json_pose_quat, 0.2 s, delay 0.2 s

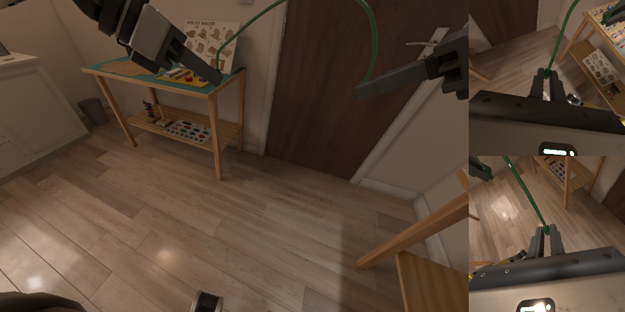R 414 -122 280, 44 63 -64, 82 -57 0, 12. L 415 124 280, 44 -63 -65, -82 -58 0, 12. Base. Head 13 43. Camera 121 18 379, 71 16 -68, 22 -98 0
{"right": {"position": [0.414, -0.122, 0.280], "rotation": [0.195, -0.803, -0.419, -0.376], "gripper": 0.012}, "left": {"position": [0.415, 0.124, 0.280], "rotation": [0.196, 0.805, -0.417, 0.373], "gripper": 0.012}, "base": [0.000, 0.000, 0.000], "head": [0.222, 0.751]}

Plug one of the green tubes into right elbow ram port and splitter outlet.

{"right": {"gripper": 0.000}, "left": {"rotation": [0.195, 0.805, -0.417, 0.373], "gripper": 0.000}, "base": [0.029, 0.000, 0.001]}
